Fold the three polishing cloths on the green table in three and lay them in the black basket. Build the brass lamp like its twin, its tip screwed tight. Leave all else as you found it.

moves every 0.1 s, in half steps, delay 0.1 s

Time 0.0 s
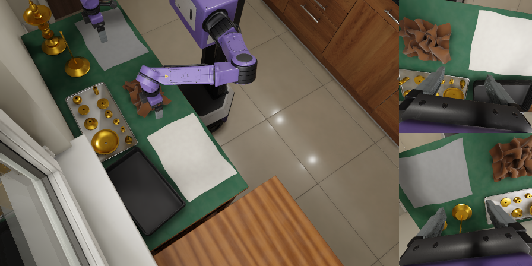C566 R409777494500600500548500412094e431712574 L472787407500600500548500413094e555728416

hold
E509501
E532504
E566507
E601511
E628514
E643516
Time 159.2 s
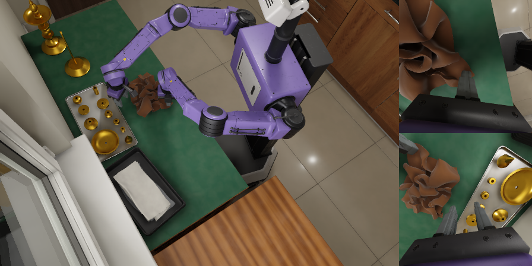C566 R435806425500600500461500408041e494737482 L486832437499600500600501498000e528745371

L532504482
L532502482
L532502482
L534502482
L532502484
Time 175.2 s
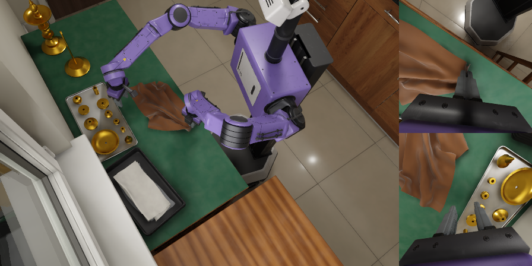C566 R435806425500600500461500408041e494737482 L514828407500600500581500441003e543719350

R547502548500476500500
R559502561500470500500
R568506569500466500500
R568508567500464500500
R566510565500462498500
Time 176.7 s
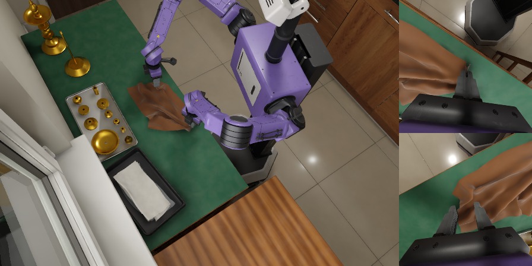C566 R470818460500600500533500406041e505731529 L514828407500600500581500441003e543720350

R523540517502484498500
R514534511500490498500
R509526508500494500500
hold
R504506501500498500500
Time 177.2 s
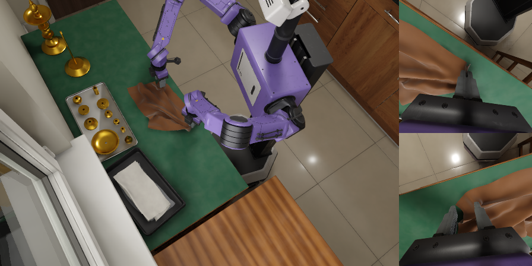C566 R474826463500600500545500411041e505733532 L514828407500600500581500441003e543719350

hold
hold
hold
R502502498
R505504495500498500500
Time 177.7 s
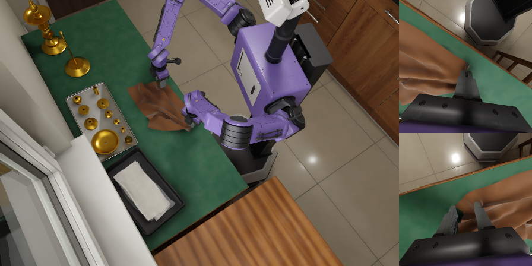C566 R475827463500600500546500411041e505734532 L514828407500600500581500441003e543719350

R509510494500496500500
R510512492
R507516495500496500500
R503518496
R500516500
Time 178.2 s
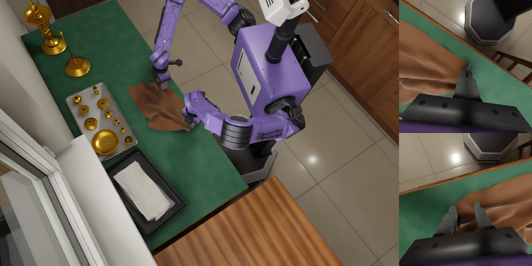C566 R476829462500600500548500412041e504734531 L514828407500600500581500441003e543719350

R500512500
R500506500
hold
hold
hold
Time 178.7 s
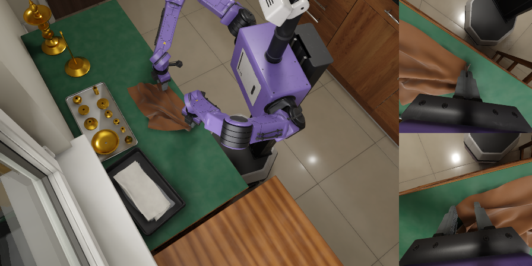C566 R477831462500600500549500413041e503735530 L514828407500600500581500441003e543719350

hold
R500504500
R500506500
R500506500
R498506500500500502497
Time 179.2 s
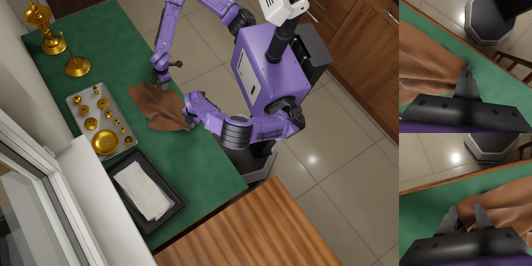C566 R477832462500600500549500413041e503735530 L514828407500600500581500441003e543719350

R498506500
R498508500500500500500
hold
hold
hold
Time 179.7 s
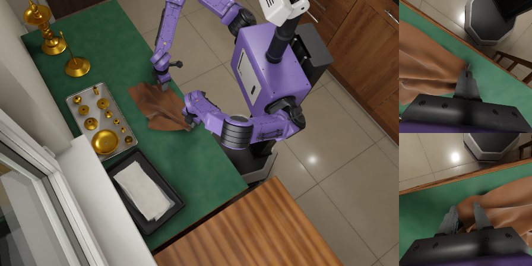C566 R477832462500600499549500413038e503736530 L514828407500600500581500441003e543719350

hold
R498500500500500500503
hold
R500498502502500500500
R500496500504502501497
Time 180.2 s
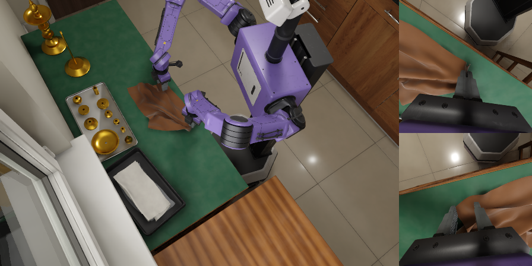C566 R477832462500600499549499413041e504736531 L514828407500600500581500441003e543720350

R502492500504500501500
R502494500502494500500
R504496503500486500500
R505498505500476500500
R505498505500470500500
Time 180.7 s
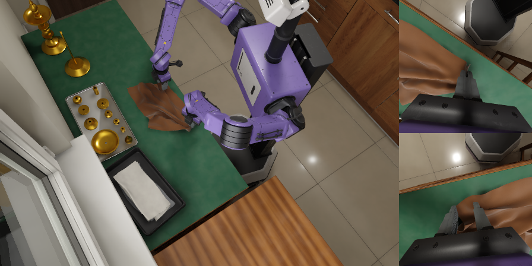C566 R477831462500600501552501414037e504735530 L514828407500600500581500441003e543719350

R505502505500470500503
R504504503500478500500
R502506500
R500506500
hold
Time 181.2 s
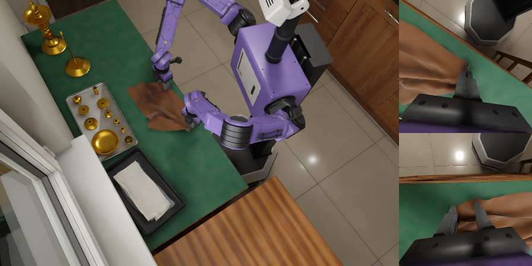C566 R478831463500600500567501425040e504734531 L514828407500600500581500441003e543719350

hold
R502500500500500500497
R502500500500500500509
hold
hold
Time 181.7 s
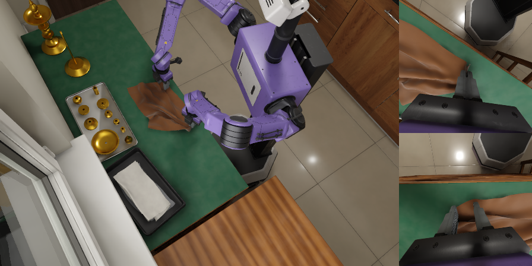C566 R478832463500600500567501426040e504735531 L514828407500600500581500441003e543719350

hold
hold
R500502500
R500506500
R500508500
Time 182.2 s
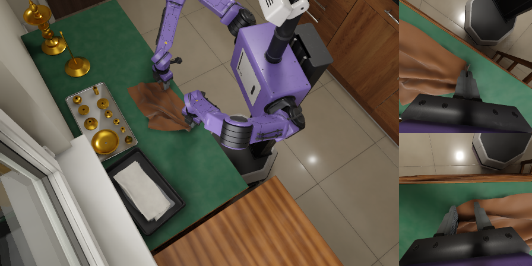C566 R478832463500600500567501425039e504735531 L514828407500600500581500441003e543719350

R500510500
R500510500
hold
hold
R500508500
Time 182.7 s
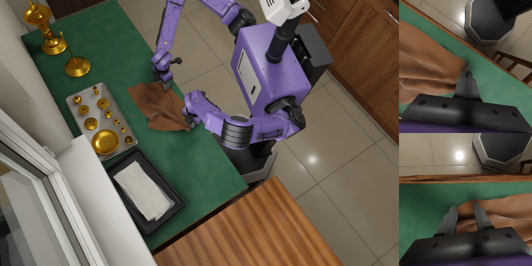C566 R478832463500600500567500426039e504735531 L514828407500600500581500441003e543719350

hold
hold
hold
R500508500500500498500
hold
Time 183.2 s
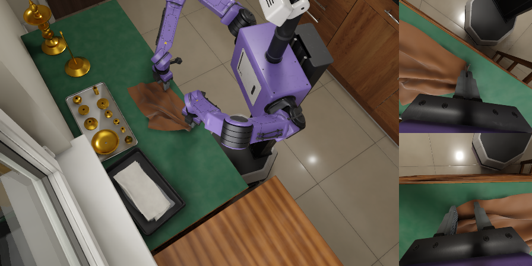C566 R478832463500600500567500426039e504735531 L514828407500600500581500441003e543720350

hold
hold
hold
hold
hold
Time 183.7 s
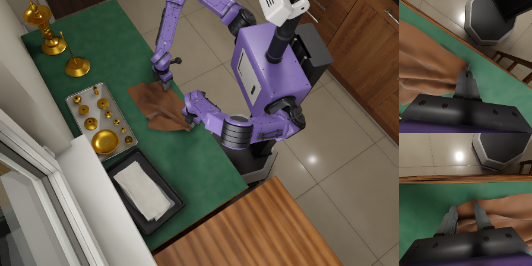C566 R478832463500600500567500426039e504735530 L514828407500600500581500441003e543719350

hold
hold
hold
hold
R500508500500500500495
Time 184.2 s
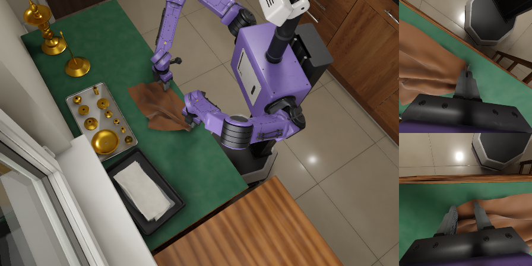C566 R478832463500600500567500426039e504735530 L514828407500600500581500441003e543719350

hold
hold
hold
R500508500500500500493
hold
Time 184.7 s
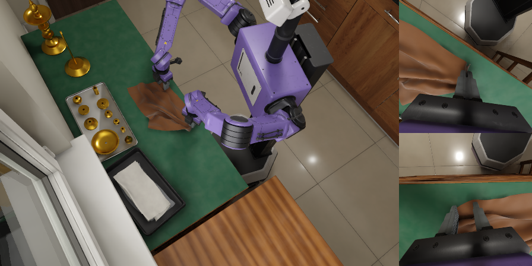C566 R478832463500600500567500425036e504735530 L514828407500600500581500441003e543719350

hold
hold
R500510502500498500494
hold
R498508502
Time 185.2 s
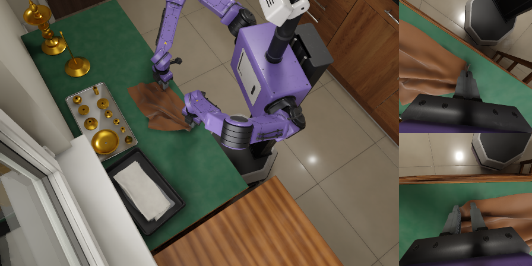C566 R478832463500600500567500425025e504735530 L514828407500600500581500441003e543719350

hold
R498510502500500500493
hold
R500508502
hold
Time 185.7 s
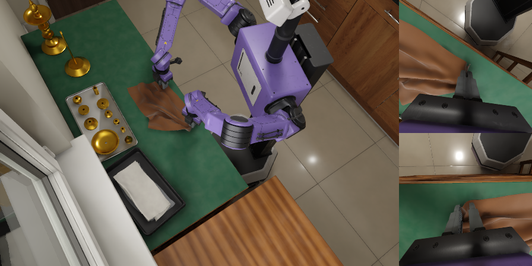C566 R478832463500600500567500426019e504735531 L514828407500600500581500441003e543719350

R500508502500500498493
hold
R500510502
hold
R500508500500498500493
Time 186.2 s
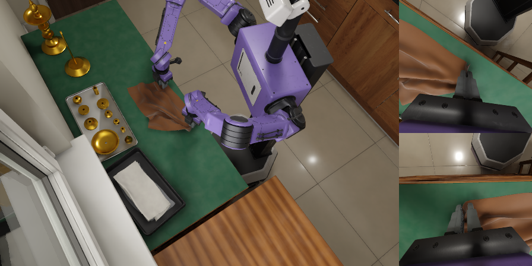C566 R478832463501600500567499425013e504735531 L514828407500600500581500441003e543719350

R500508502500498500493
hold
R500510500500500500500
hold
R500508500
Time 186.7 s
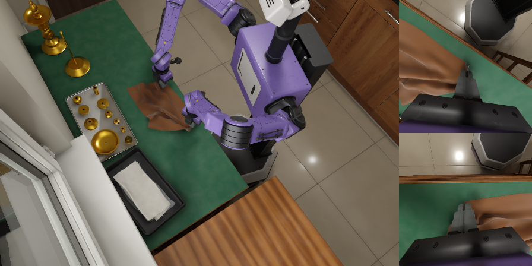C566 R478832463500600500567500426005e504735531 L514828407500600500581500441003e543719350

hold
hold
hold
hold
hold
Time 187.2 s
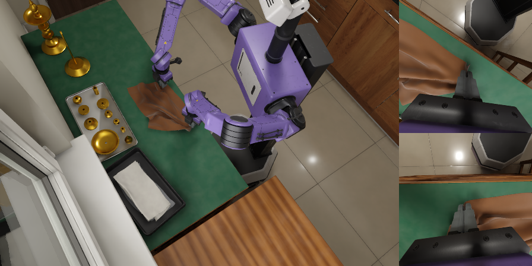C566 R478832463500600500567500426004e504735531 L514828407500600500581500441003e543719350

R500510500
hold
R500508500
hold
hold
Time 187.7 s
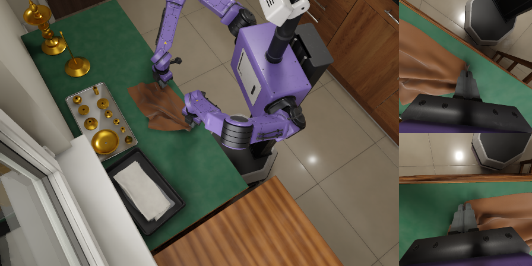C566 R478832463500600500567500426005e504735531 L514828407500600500581500441003e543719350

hold
hold
hold
R500510500
hold
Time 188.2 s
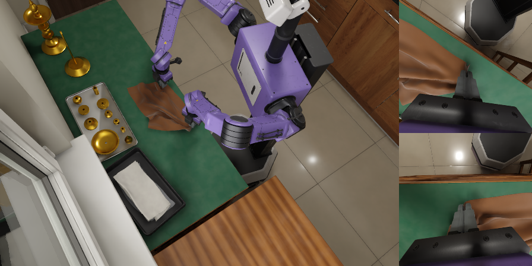C566 R478832463500600500567500426005e504735531 L514828407500600500581500441003e543719350

R500508500
hold
hold
hold
hold
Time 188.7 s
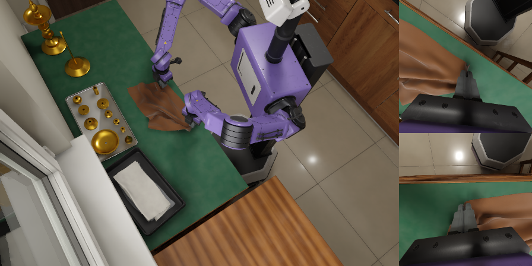C566 R478832463500600500567500426005e504735531 L514828407500600500581500441003e543719350

hold
R500510500
hold
R500508500
hold
